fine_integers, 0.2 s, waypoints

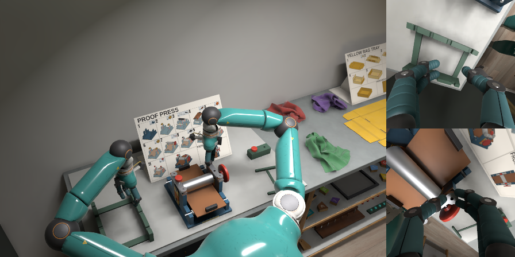R 473 -181 164, 2 0 -100, 72 -70 1, 14, tips 0 -16 145, 12 15 146, -12 16 146. L 454 184 180, -1 -1 -100, -98 -20 1, 42, tips 0 30 146, 12 -29 146, -12 -29 146. Base. Camera -371 443 1177, 65 -42 -63, -54 -84 0
47259,-18081,16351,28867,12153,206,1396,0,-1563,14466,1152,1492,14614,-1151,1594,14598,45397,18417,18048,24275,-19741,-86,4205,0,3023,14577,1152,-2863,14625,-1151,-2920,14608,0,0,0

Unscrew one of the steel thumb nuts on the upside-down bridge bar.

47150,-18249,16351,20075,24086,136,42,0,-471,14021,1152,649,14265,-1151,643,14248,45434,18396,18125,24330,-19780,-49,4205,0,3019,14583,1151,-2962,14616,-1152,-2908,14615,-5,-31,1
